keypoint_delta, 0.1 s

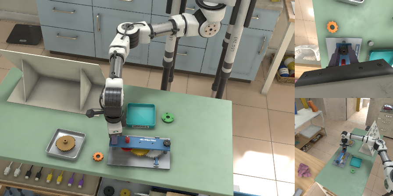R -67 1066 811, 0 100 0, -19 0 98, 26. Base. Camera 2008, 4 72 69, 100 -6 0

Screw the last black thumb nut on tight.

R501500500483500529514499476 B500500500
